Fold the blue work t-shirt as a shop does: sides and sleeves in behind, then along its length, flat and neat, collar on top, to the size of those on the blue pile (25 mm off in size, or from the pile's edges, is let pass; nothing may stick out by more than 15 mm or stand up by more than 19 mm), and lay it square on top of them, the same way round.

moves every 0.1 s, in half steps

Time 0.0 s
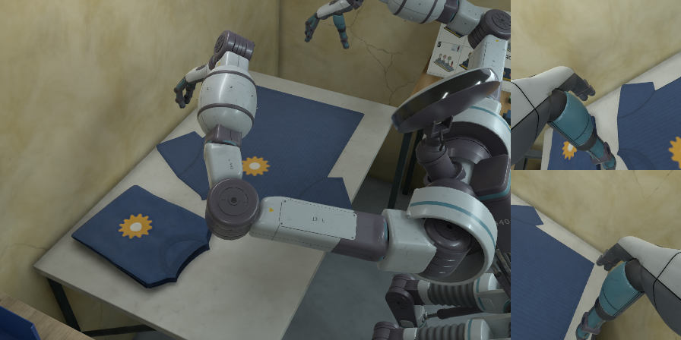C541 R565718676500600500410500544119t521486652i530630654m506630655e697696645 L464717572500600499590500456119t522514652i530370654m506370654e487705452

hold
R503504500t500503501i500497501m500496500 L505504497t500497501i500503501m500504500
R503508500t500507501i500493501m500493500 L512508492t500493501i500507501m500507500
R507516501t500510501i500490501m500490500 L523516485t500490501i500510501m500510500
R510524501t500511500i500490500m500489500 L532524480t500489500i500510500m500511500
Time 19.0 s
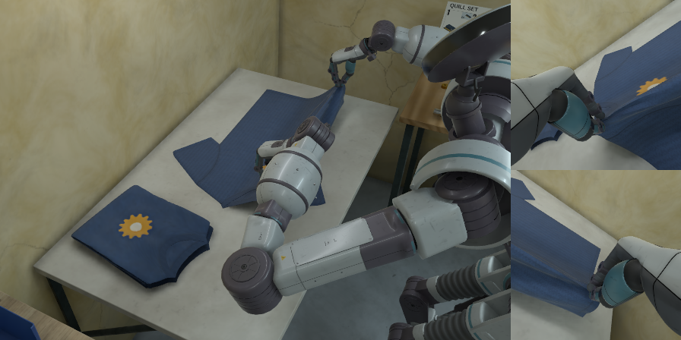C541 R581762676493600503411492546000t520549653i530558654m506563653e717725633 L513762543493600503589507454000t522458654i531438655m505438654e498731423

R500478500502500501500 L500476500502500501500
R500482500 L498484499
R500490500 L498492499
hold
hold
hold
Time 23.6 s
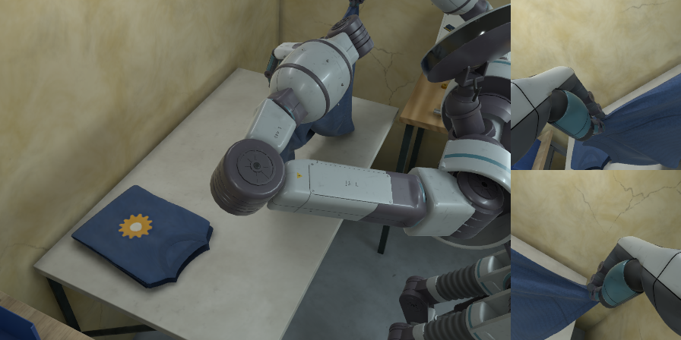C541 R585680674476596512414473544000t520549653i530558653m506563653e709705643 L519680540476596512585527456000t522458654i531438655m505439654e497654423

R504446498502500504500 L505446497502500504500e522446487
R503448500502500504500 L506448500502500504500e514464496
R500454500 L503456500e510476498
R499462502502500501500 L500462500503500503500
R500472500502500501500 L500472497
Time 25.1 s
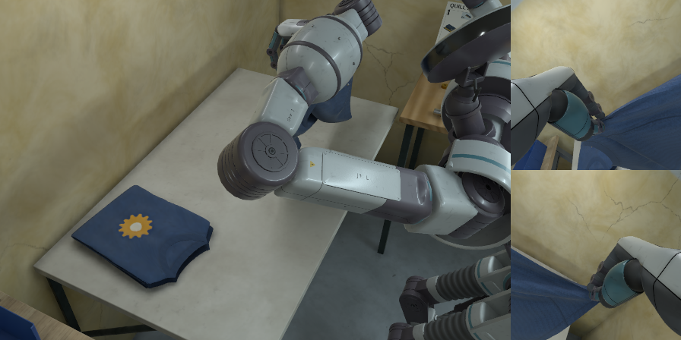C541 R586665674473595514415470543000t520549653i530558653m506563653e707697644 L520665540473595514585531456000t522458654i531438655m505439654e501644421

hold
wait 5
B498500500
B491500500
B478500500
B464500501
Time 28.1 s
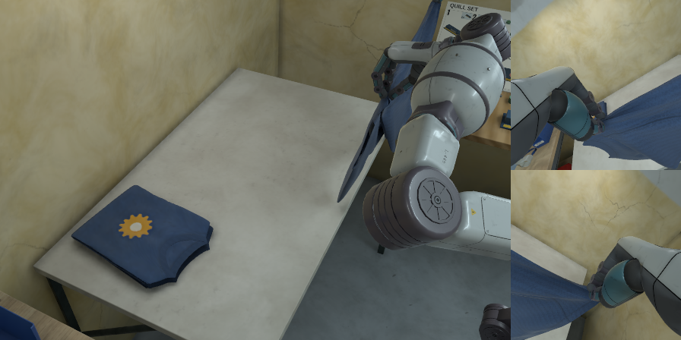C541 R644665645472595513415469543000t520549653i530558653m506563653e766698616 L579665510473595514585531457000t522458654i531438655m505439654e561644391

hold
hold
hold
hold
hold
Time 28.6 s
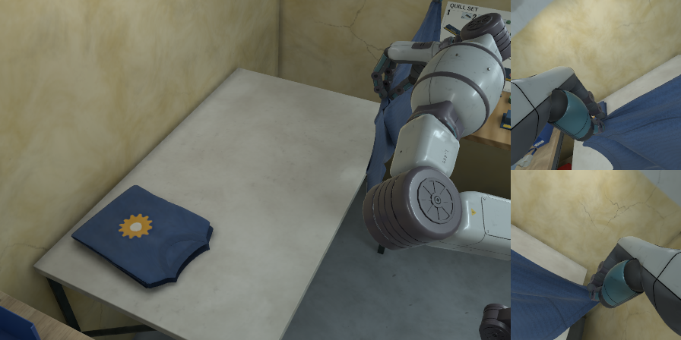C541 R644665645472595513415469543000t520549653i530558653m506563653e766698616 L579665510473595514585531457000t522458654i531438655m505439654e561644391

hold
L500500500
hold
hold
hold
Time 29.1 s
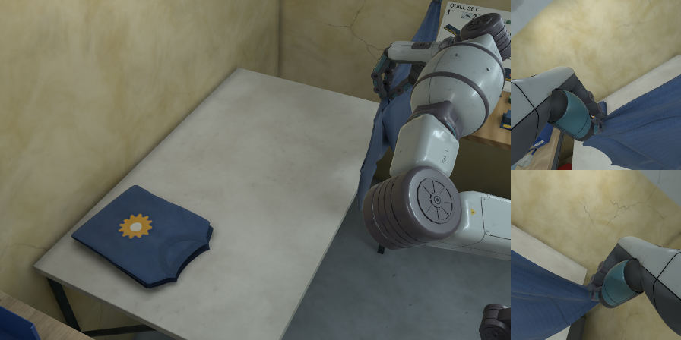C541 R644665645472595513415469543000t520549653i530558653m506563653e766698616 L579665510473595514585531457000t522458654i531438655m505439654e561644391

R500506500 L498506499
R498514499 L498514499
R497524497500500497500 L497524497498500499500
R495530496498500496500 L496532499498500496500
R494540498498500496500 L494540498498500496500
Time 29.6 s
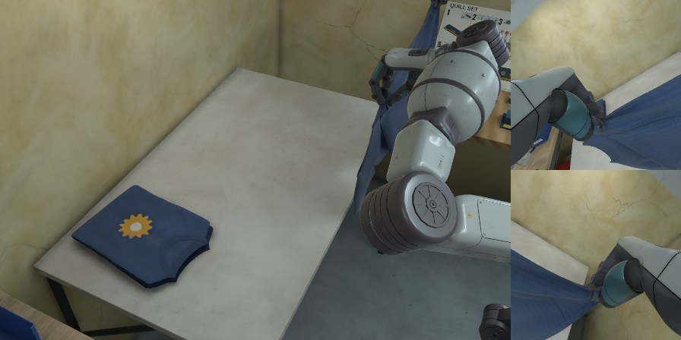C541 R644670644474596513415471543000t520549653i530558653m506563653e766699615 L578670510474596513585529457000t522458654i531438655m505439654e560646391

R494546498498500496500 L493546496498500496500
R494550498498500496500 L494548495498500496500e495520491
R495548496498500496500 L493550496498500496500
R495548496498500496500 L494548495498500496500
R494548495498500496500 L494550495497500495500
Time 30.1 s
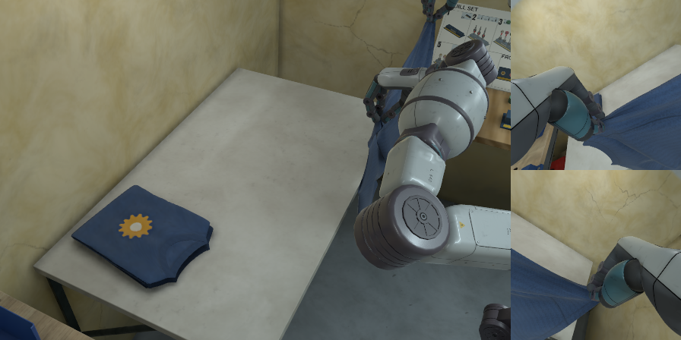C541 R643682643477597512414475544000t520549653i530558654m506563653e767705614 L577682509478597512586525456000t522458654i531438655m505439654e558653389

R494548495497500495500 L493548496
R494548495 L493548496498500496500
R494544498498500496500 L494544498498500496500
R497538497498500496500 L497536497498500496500
R498526499 L497528497e498512496
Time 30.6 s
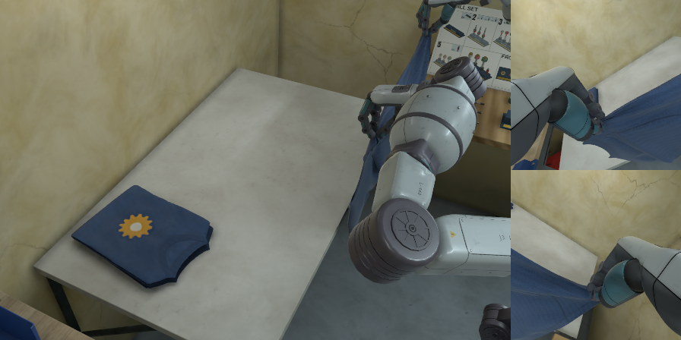C541 R641693642481598510413479544000t520549653i530558654m506563653e768709613 L575693508481598510587521456000t522458654i531438655m505439654e556660388

R498518499 L497520497498500499500e501502496
Le501498496
hold
R500500500
R500500500
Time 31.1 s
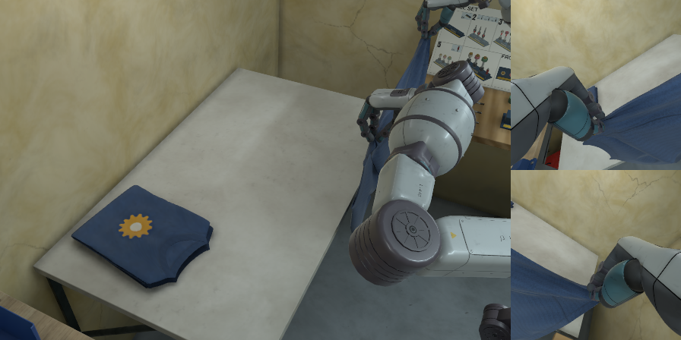C541 R641695642481598510413479544000t520549653i530558654m506563653e769710613 L575695508481598509587521456000t522458654i531438655m505439654e556660388

L500500500
hold
hold
hold
hold
hold
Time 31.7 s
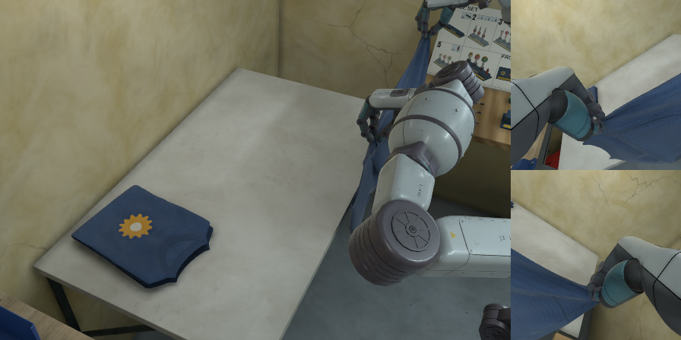C541 R641695642481598510413479544000t520549653i530558654m506563653e769710612 L575695508481598509587521456000t522458654i531438655m505439654e556660388

hold
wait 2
B504500500
B513500500
B527500499
B542500499
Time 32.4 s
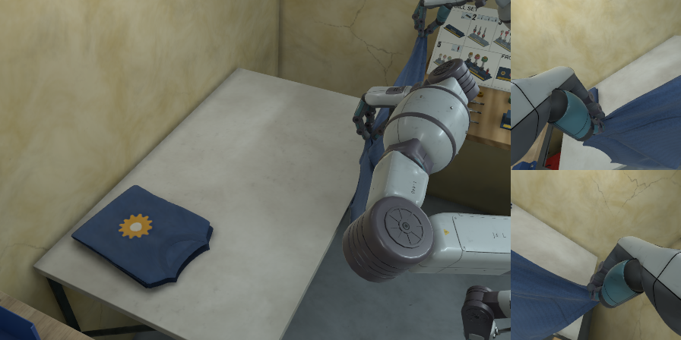C541 R637694644480598510413478544000t520549653i530558653m506563653e765710614 L571694510481598510587522456000t522458654i531438655m505439654e552660390

B554500499
B562500500
B567500499
B568500499
B566500498
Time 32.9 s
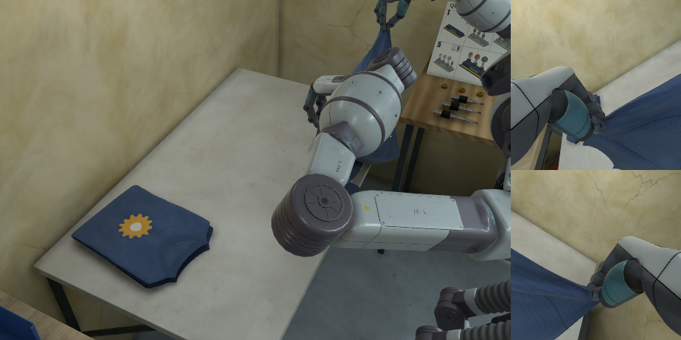C541 R607695659481598510413479545000t520549653i530558653m506563653e738710628 L541695525481598509587521455000t522458654i531438655m505439654e524660404

B561500499
B553500499
B542500500
B529500500
B515500500
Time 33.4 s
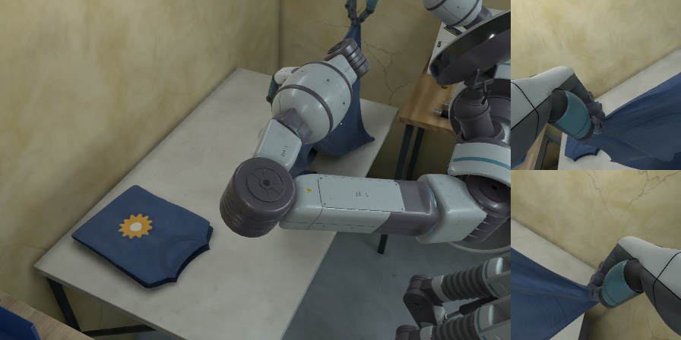C541 R587696669482598509413479545000t520549653i530558654m506563653e716710638 L521696535482598509587520455000t522458654i531438655m505439654e502660415

hold
hold
hold
hold
hold
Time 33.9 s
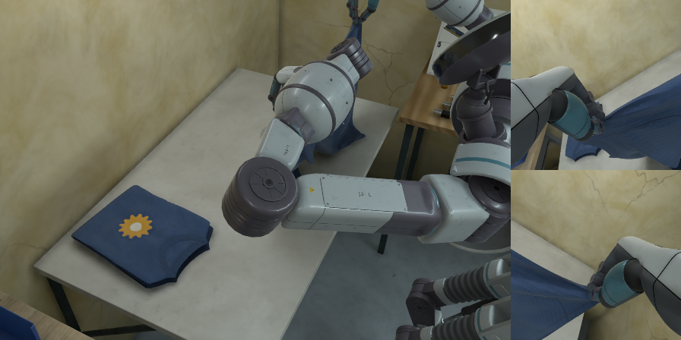C541 R588695669481598510413479545000t520549653i530558654m506563653e715710639 L521695535481598510587521455000t522458654i531438655m505439654e501660415

hold
hold
hold
hold
hold
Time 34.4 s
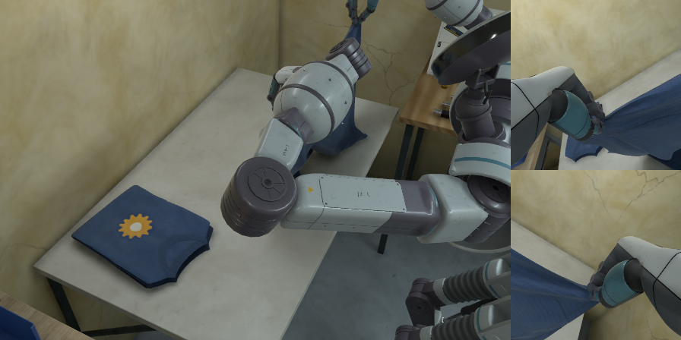C541 R588695669481598510413479545000t520549653i530558654m506563653e715710639 L521695535481598510587521455000t522458654i531438655m505439654e501660415

hold
hold
hold
hold
hold
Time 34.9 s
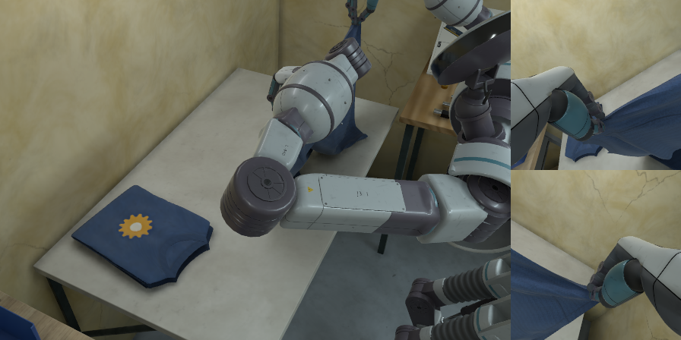C541 R588695669481598510413479545000t520549653i530558654m506563653e715710639 L521695535481598510587521455000t522458654i531438655m505439654e501660415

hold
hold
hold
hold
R496504502 L496504502
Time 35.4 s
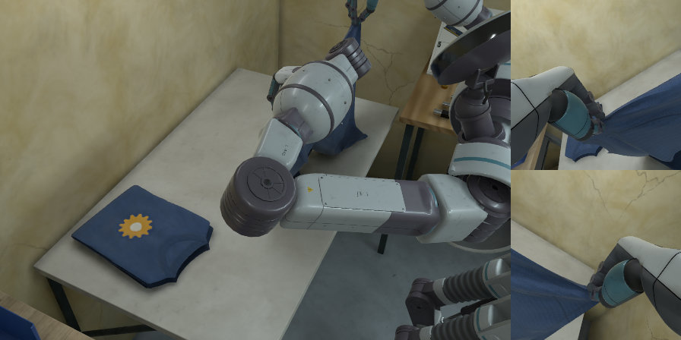C541 R588695669481598510413479545000t520549653i530558654m506563653e715710639 L521695535481598510587521455000t522458654i531438655m505439654e501660415

R491510505 L491510505
R481518510498500499500 L481518510498500499500
R476524513 L474524515
R470530517500500497500 L467530517500500497500
R466536519500500497500 L466536519500500497500
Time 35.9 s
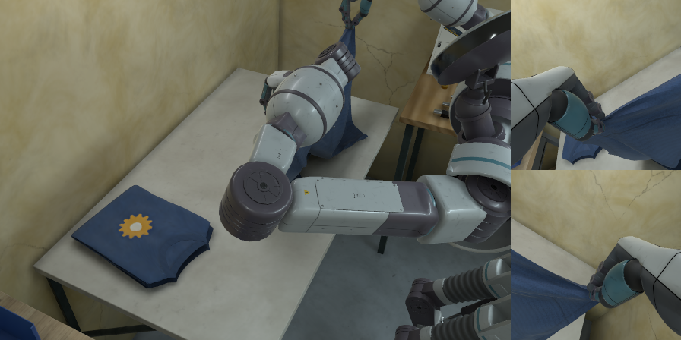C541 R582701672483598509413481545000t520549653i530558654m506563653e714707640 L515701539483598509587519455000t522458654i531438655m505439654e500664416

R465536520498500496500 L463536519500500497500
R465538520 L465538517498500496500e496518505
R468538520500500497500 L465538517
R467540517 L466538519498500499500
R469538518498500499500 L468540520498500499500
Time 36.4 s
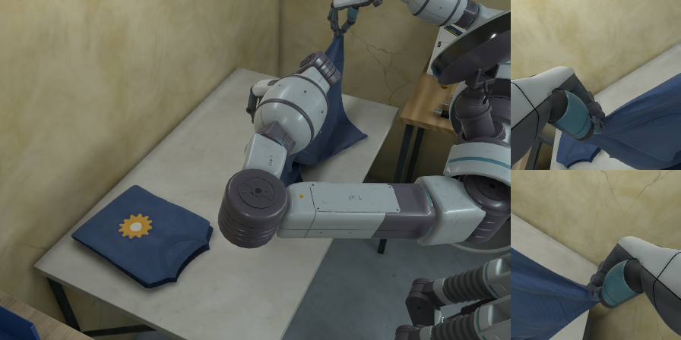C541 R574711677485599508412484545000t520549653i530558654m506563653e712700642 L507710543486599507588516455000t522458654i531438655m505439654e498669418

R466538519498500499500 L466538519500500497500
R468540520500500497500 L467540517500500497500
R469542518500500497500 L469540515500500497500
R470540517498500499500 L470542517e496518505
R472540515498500499500 L470542517498500499500
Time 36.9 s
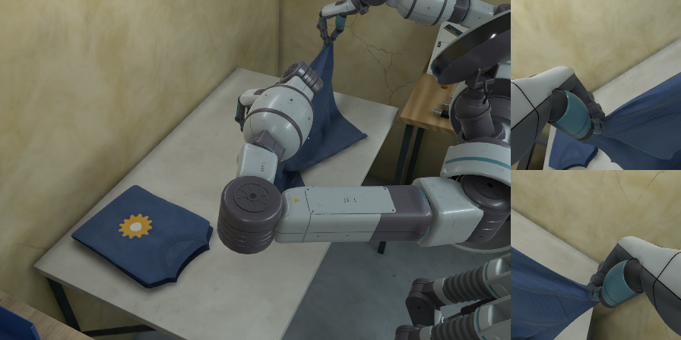C541 R566721681488599506412486545000t520549653i530558654m506563653e707691644 L499721548488599506588513455000t522458654i531438655m505439654e497676420

R472542515500500497500 L470540517498500499500
R473542517500500497500 L470542517500500497500
R472542515500500497500 L472544515500500497500
R473542517498500499500 L470542514500500497500
R474542515497500497500e467474509 L473542514500500497500e498520509
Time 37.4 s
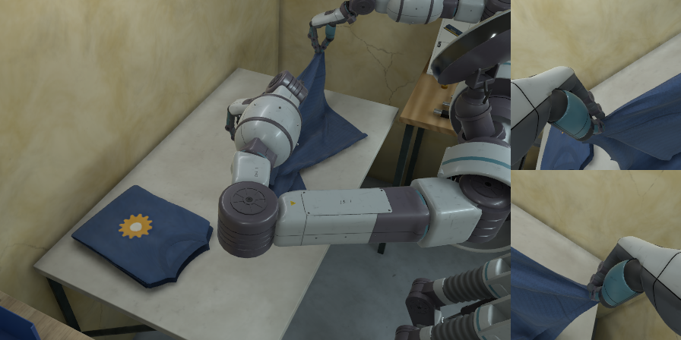C541 R559731685490599505412489545000t520549653i530558654m506563653e701681646 L492731552491599505588511455000t522458654i531438655m505439654e496681422

R474544515e465474507 L474544515498500496500e498514509
R476546513498500496500 L474544515e497520513
R474544515 L474544515498500496500e497526513
R476544513498500496500 L474546512e498524512
R476546513 L476544513500500497500
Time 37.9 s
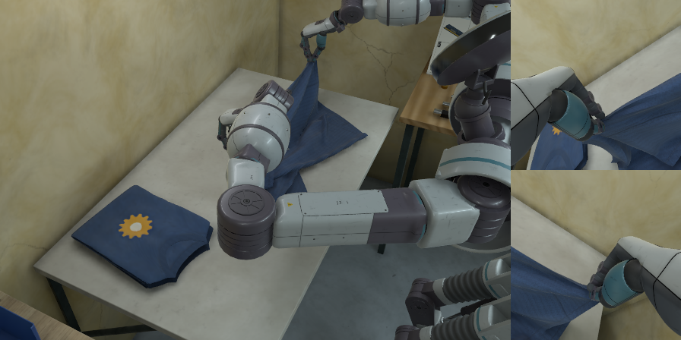C541 R553743689494600503411493546000t520549653i530558654m506563653e691674648 L485743555494600503589507455000t522458654i531438655m505439654e495687425

R478546513498500496500 L476546513498500496500
R478548513498500496500 L476550513
R478546513 L477548515498500496500
R480550512500500497500 L477550512e498520514
R481550513498500496500 L480548512500500497500
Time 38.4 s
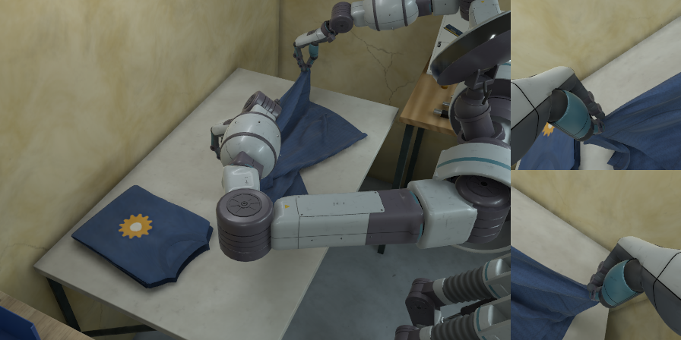C541 R548755692497600502411497545000t520549653i530558654m506563653e680669650 L480755559497600501589503455000t522458654i531438655m505439654e495693429

R480548512498500496500 L480546512500500497500
R483542511500500497500 L481542510498500496500
R485538508500500497500 L485538508
R489528507 L489528507498500499500
R493518505 L493520505
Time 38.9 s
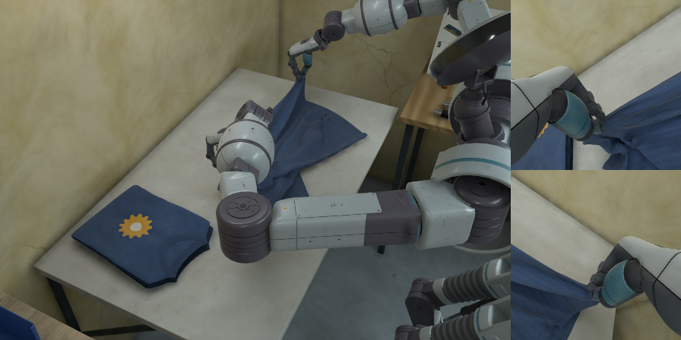C541 R544764694500600500411500546000t520549653i530558654m506563653e670668651 L476764561500600500589500455000t522458654i531438655m505439654e495698432

R499508502500500500500
R500504500
hold
hold
hold
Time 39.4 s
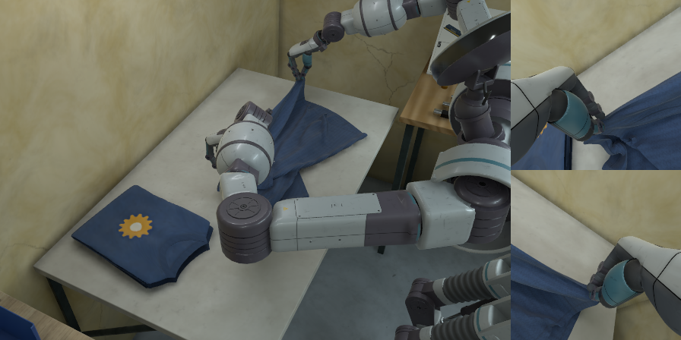C541 R544765694500600500411500545000t520549653i530558654m506563653e669668651 L476765561500600500589500455000t522458654i531438655m505439654e495698432

hold
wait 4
R503492497 L503494497
R507484495 L507486495e501488493
R514472493500500503500 L515474492502500501500e501480490
R519464490502500504500 L519464490502500504500
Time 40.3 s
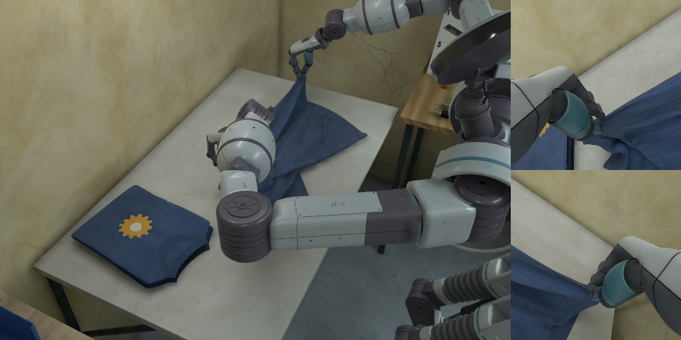C541 R545761693499600500411499545000t520549653i530558654m506563653e671667651 L477762560499600501589501455000t522458654i531438655m505439654e495696431

R526458488502500504500 L526456485502500504500
R526448485502500504500 L528446485502500504500
R526446485502500504500 L530444483502500504500
R526444485502500504500 L528446485502500504500e501470483
R526446485502500504500e555530494 L527444483502500504500e502468486
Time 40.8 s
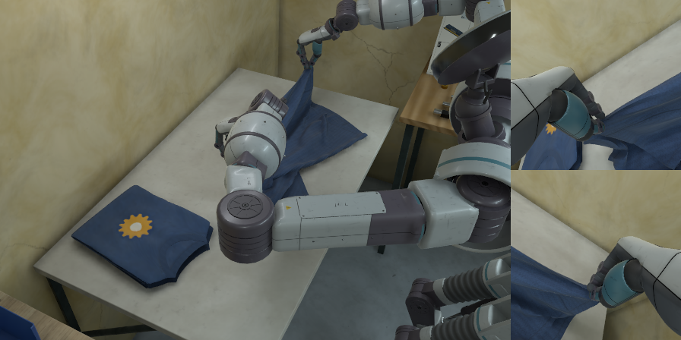C541 R552749690495600503411494545000t520549653i530558654m506563653e685670649 L484749556495600503589506455000t522458654i531438655m505439654e495691427

R526444485502500504500e556532492 L528444485502500504500e502468486
R528448485502500504500 L528446485502500504500e502474486
R527442486503500505500 L527442486500500506500e502470488
R526444485502500504500 L527446483500500506500e502474486
R524444487502500504500 L528444485502500504500e503472487
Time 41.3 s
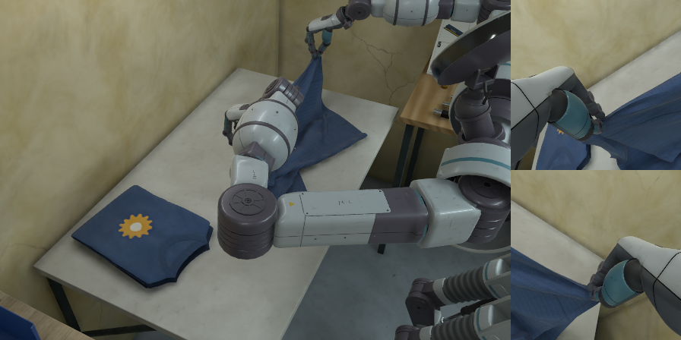C541 R558735686490599505412489545000t520549653i530558654m506563653e698679647 L491735552490599505589511455000t522458654i531438655m505439654e496684423

R526446485502500504500 L527446483502500504500e503474487
R526442485503500505500 L526442485502500504500e505466491
R527446486502500504500 L528446485502500504500
R524442487502500504500 L526440488503500505500
R524446487502500504500 L526446485502500504500
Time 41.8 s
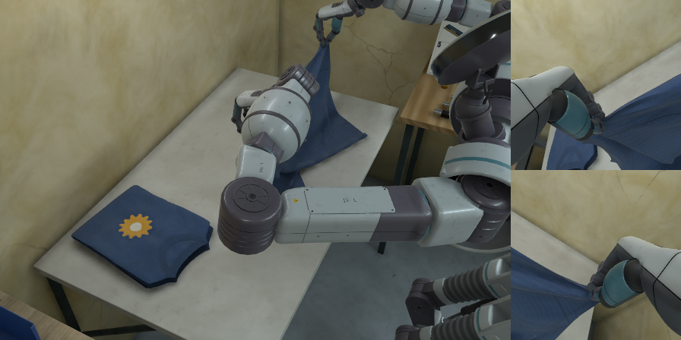C541 R564721683486599507412484545000t520549653i530558654m506563653e705688645 L497721549486599508588516455000t522458654i531438655m505439654e497677420

R523446485502500504500 L526446485502500504500
R524442487502500504500 L526442485502500504500e505466494
R524444487503500503500e507510498 L524442487502500504500e508462494
R524442487503500503500e509518495 L524442487e507464495
R524446487502500504500 L524444487500500503500e507468498
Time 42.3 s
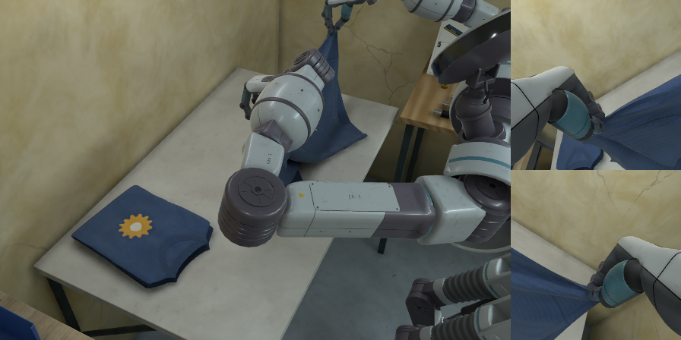C541 R570707679483598509413480545000t520549653i530558654m506563653e709694643 L504706545483598509587519456000t522458654i531438655m505439654e498669418

R523442488 L526444485502500504500e508468494
R523442488500500503500 L524442487502500504500
R523442485503500503500 L524442487502500504500
R523442485503500503500 L524442487
R523444488502500504500 L524442487502500504500
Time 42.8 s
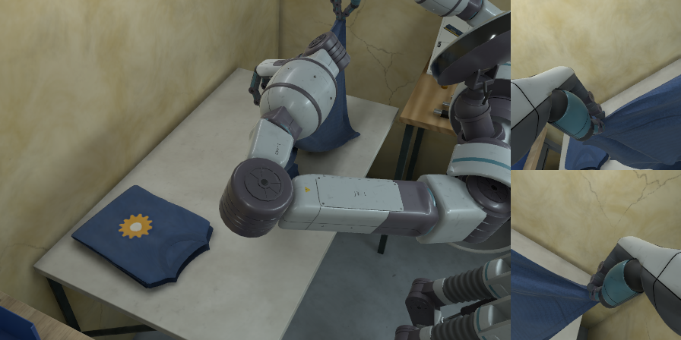C541 R576692676479597511414476544000t520549653i530558654m506563653e710697643 L509692542479597511587523456000t522458654i531438655m505439654e500662417

R523442488 L524442487502500504500e509466495
R523444488502500504500 L524442487502500504500e511464493
R523440485 L524440487502500504500e512462495
R523444485502500504500 L523444485500500503500e512464495
R522440487 L522442487500500503500
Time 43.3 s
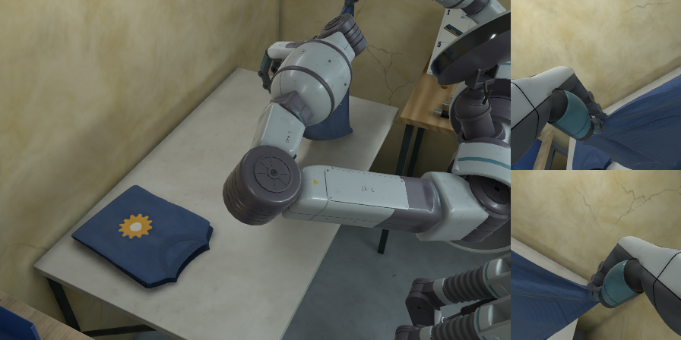C541 R581678673475596512415472544000t520549653i530558654m506563653e711697643 L515678538476596512586527456000t522458654i531438655m505439654e503654416

R522442490502500504500 L522442487502500504500
R522444490 L523444488502500504500
R519448490503500503500 L519448490502500504500
R516456490503500503500 L516454490500500503500
R512468492 L511466493
